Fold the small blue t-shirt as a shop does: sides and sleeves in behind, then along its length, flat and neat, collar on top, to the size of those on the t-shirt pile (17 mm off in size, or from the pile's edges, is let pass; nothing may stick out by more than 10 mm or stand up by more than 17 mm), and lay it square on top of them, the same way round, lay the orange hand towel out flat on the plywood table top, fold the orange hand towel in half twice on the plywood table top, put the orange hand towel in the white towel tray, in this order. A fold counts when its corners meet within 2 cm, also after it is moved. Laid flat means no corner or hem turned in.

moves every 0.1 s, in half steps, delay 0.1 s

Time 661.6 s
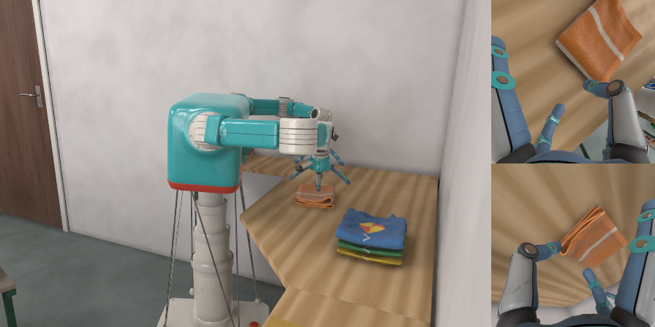C516 R564615578508591540523460589046t500470623i596500609m500530623r404500609e533555491 L575619642491590457481456412040t500527623i596500609m500473623r408500612e546572730

L491518479482500503500m500494500
L491522475482500503500t500507500m500493500
L493522476486500503500t500507500m500493500r498500498
L493520478492500502500t500506500m500494500
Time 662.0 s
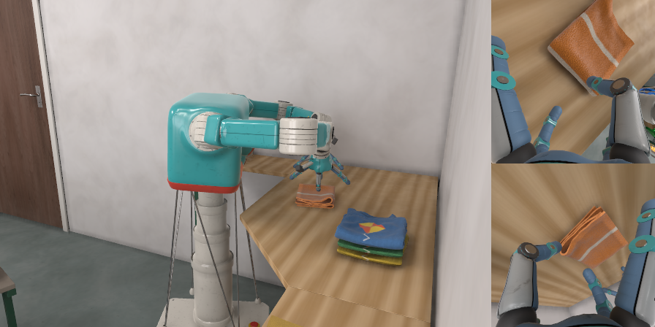C516 R564615579508591540523460589046t500470623i596500609m500530623r404500609e533555491 L574624637488583446483445418056t500535623i596500609m500465623r408500612e545579730

L491518479r496500496
L491518479
L493518480
L493518482
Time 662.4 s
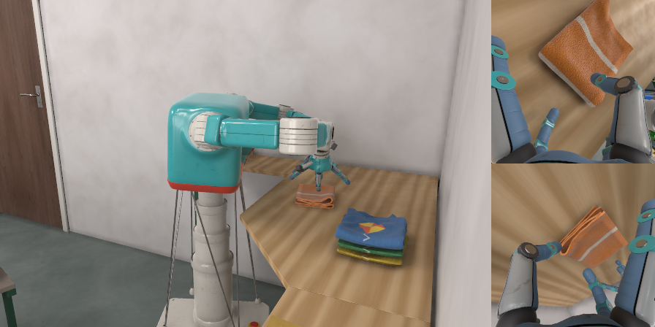C516 R564615578508591540523460589046t500470623i596500609m500530623r404500609e533555491 L572628633488582444483443420065t500540623i596500609m500461623r408500612e546582728

L493518482
L495514484
L497510488
L498506494
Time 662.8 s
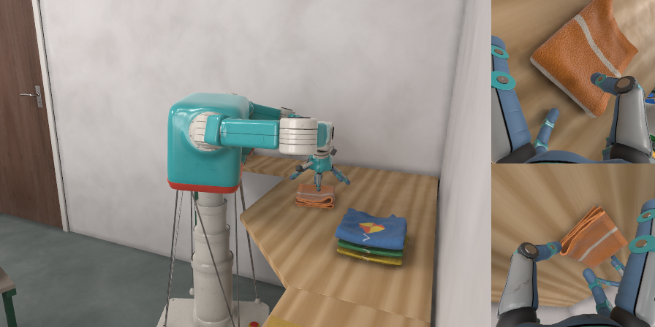C516 R564615578508591540523460589046t500470623i596500609m500530623r404500609e533555491 L571632629488582444483443420066t500540623i596500609m500461623r408500612e547585725

hold
hold
hold
L498498498
L496502494
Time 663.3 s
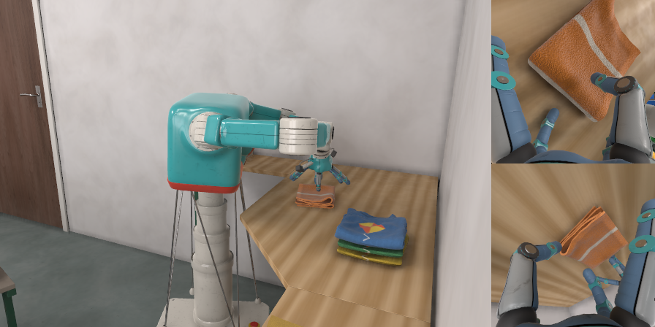C516 R564615578508591540523460589046t500470623i596500609m500530623r404500609e533555491 L571633628488582444483443420066t500540623i596500609m500461623r408500612e547585724

L497504490
L495502486
L495500482
L495498482
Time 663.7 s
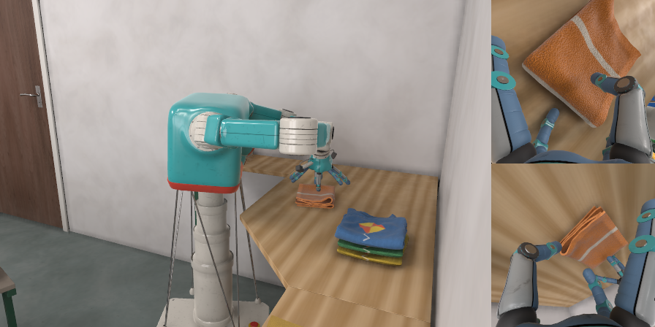C516 R564615578508591540523460589046t500470623i596500609m500530623r404500609e533555491 L571634626488582444483443420066t500540623i596500609m500461623r408500612e548586723

L495498480
L495498480
L495496482
L495494484
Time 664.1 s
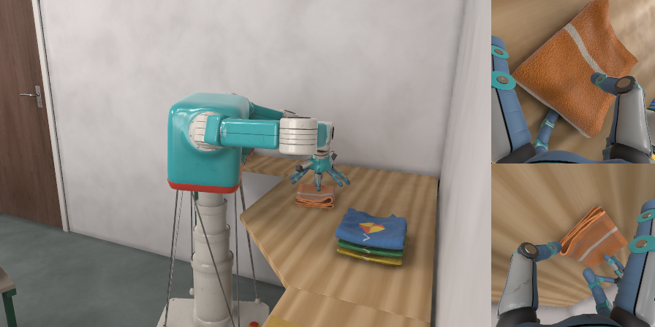C516 R564615578508591540523460589046t500470623i596500609m500530623r404500609e533555491 L570634621488582444483443420066t500540623i596500609m500461623r408500612e550587719

L495494484
L495494486
L495492486e509492488
L495492486
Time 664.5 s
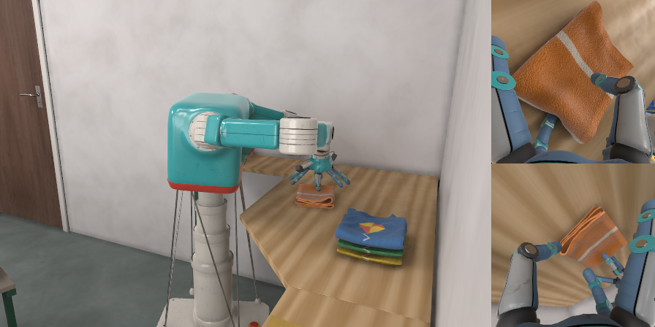C516 R564615578508591540523460589046t500470623i596500609m500530623r404500609e533555491 L569633618488582444483443420066t500540623i596500609m500460623r408500612e552586716

L495494486
L497496490
hold
hold
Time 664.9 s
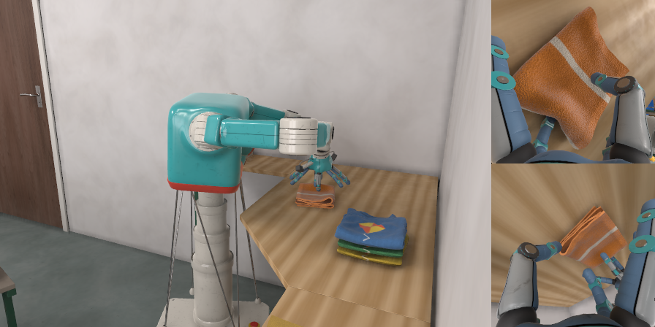C516 R564615578508591540523460589046t500470623i596500609m500530623r404500609e533555491 L569633616488582444483443420066t500540623i596500609m500460623r408500612e552586715

hold
L498494500498500500500t500499500
L498490500m500501500
L500484502496500500500t500496500i499500501m500507499r497500497
L500480502496500500500t500498500i501500500m500503500r496500496
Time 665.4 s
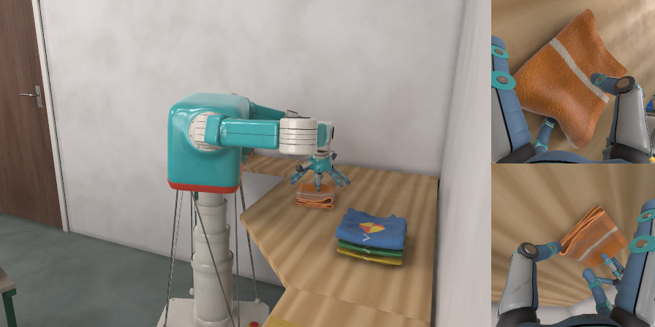C516 R564615578508591540523460589046t500470623i596500609m500530623r404500609e533555491 L569632616488581443483442420065t500539623i596500609m500461623r408500612e552586715

L498482502496500502500t500495499i500500501m500507498r497500497
L498482500496500502500t500499500i501500500m500499500r496500496
L498484500496500500500m500499500
L498488500
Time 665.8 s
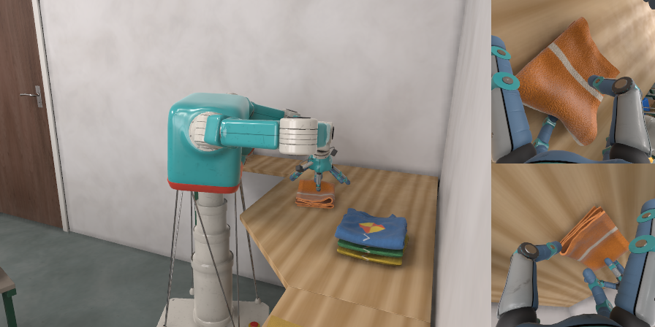C516 R564615578508591540523460589046t500470623i596500609m500530623r404500609e533555491 L569628616487579441484439422057t500535623i596500608m500465623r408500612e552585717

hold
hold
hold
L500492502490500503500
L500488502480500505500t500499500i501500499m500501500
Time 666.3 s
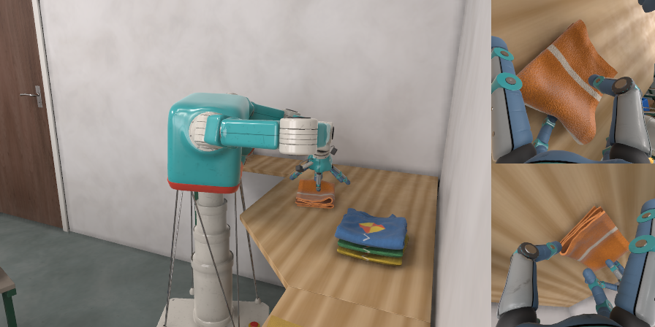C516 R564615578508591540523460589046t500470623i596500609m500530623r404500609e533555491 L569627616487579439484438423059t500536623i595500610m500464623r408500612e551586718

L498488504476500505500t500500501i502500498r497500497
L498488504476500505500t500500501
L498488502476500505500t500501500
L500490502476500505500t500497499i501500499m500503500r496500496
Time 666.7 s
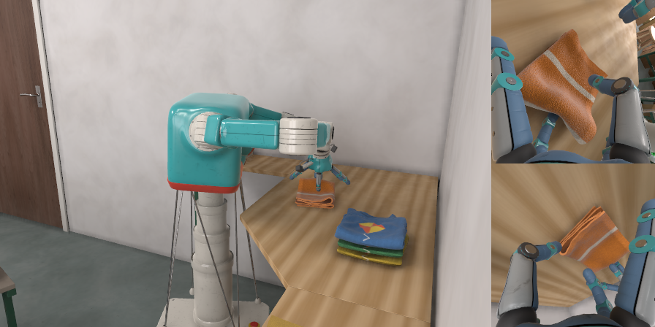C516 R564615578508591540523460589046t500470623i596500609m500530623r404500609e533555491 L569625616484566427486425435059t500536624i595500610m500464623r408500612e546591722

Lt500494498m500506499
L498500504t500496500m500503500
L498504504t500496500m500504500
L500504504t500496500m500506499
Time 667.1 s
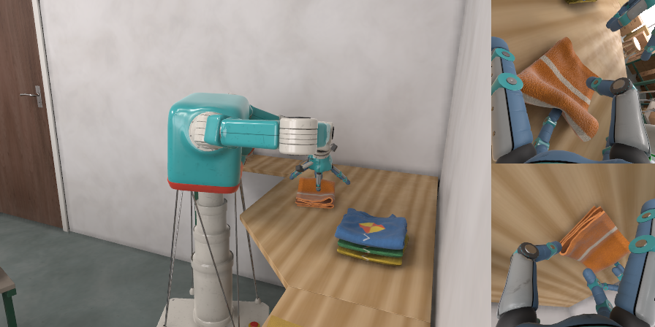C516 R564615578508591540523460589046t500470623i596500609m500530623r404500609e533555491 L569624617483559421488419442051t500532622i594500610m500468623r408500612e544594724

L500504504t500487496i499500500m500520494r498500498
L500504504t500496500i502500498m500504500r496500496
L500504504t500498501m500502502
L500502506t500500502m500499503
